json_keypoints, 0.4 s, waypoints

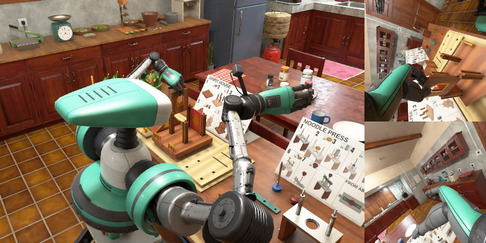R 478 -233 597, 90 38 -20, 43 -86 29, 96, tips 15 -12 123, 21 106 124, 4 106 125, -13 107 122, -28 104 102. L 572 475 292, 51 -7 -85, 4 100 -6, 2, tips 15 -37 125, 24 -55 126, 7 -54 125, -10 -43 56, -22 -42 51. Base. Camera -274 -742 986, 50 70 -51, 82 -58 0
{"right": {"points": [369.5, -278.8, 621.6, 453.0, -183.5, 580.5, 502.5, -282.8, 614.2], "thumb": [14.9, -12.0, 123.1], "index": [21.1, 105.6, 124.2], "middle": [3.9, 106.3, 125.3], "ring": [-12.5, 106.7, 121.6], "little": [-28.1, 104.4, 102.2]}, "left": {"points": [510.5, 484.0, 394.8, 572.6, 486.3, 291.6, 571.7, 464.4, 292.9], "thumb": [15.1, -37.2, 124.5], "index": [24.1, -54.6, 125.8], "middle": [6.6, -53.8, 125.4], "ring": [-9.9, -42.9, 56.0], "little": [-21.8, -41.6, 50.8]}, "base": [0.0, 0.0, 0.000]}

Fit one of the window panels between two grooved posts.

{"right": {"points": [369.3, -278.9, 621.7, 452.9, -183.5, 580.6, 502.3, -282.9, 614.3]}, "left": {"points": [511.0, 477.3, 395.2, 573.0, 478.7, 292.0, 572.2, 458.7, 293.1], "thumb": [15.2, -45.6, 122.1], "index": [22.9, -49.7, 123.7], "middle": [5.7, -48.7, 123.5], "ring": [-10.0, -43.2, 55.9], "little": [-21.1, -40.7, 51.5]}}
